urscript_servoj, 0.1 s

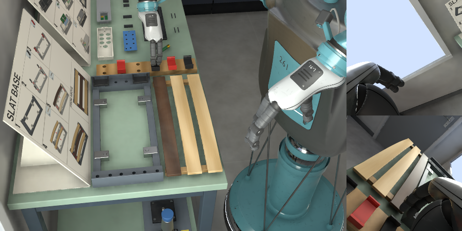R joints 71 92 -69 115 118 -58 -58, 393 -359 64, -1 -1 -100, 34 94 -1, 55, tips 15 12 124, 21 82 125, 4 82 125. L joints 118 53 -50 105 83 -115 46, 469 289 397, 0 0 -100, -100 0 0, 96, tips 15 12 123, 21 -106 124, 4 -106 125. Torso joints 228. Base. Camera 876 658 961, -33 -61 -72, -89 46 2
servoj([1.2358, 1.6083, -1.2106, 2.0061, 2.0571, -1.0114, -1.0203]) # right
rq_move(109) # right
set_thumb([0.015, 0.012, 0.124]) # right
set_index([0.021, 0.082, 0.125]) # right
set_middle([0.004, 0.082, 0.125]) # right
servoj([2.0615, 0.9202, -0.8774, 1.8243, 1.4542, -2.0112, 0.8042]) # left
rq_move(0) # left
set_thumb([0.015, 0.012, 0.123]) # left
set_index([0.021, -0.106, 0.124]) # left
set_middle([0.004, -0.106, 0.125]) # left
set_torso([0.228])
set_base([0.000, 0.000, 0.0000])

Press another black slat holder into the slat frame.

servoj([1.1999, 1.5952, -1.2389, 1.9941, 2.0420, -0.9590, -1.0497]) # right
set_thumb([0.016, 0.012, 0.124]) # right
set_base([0.000, 0.000, -0.0001])
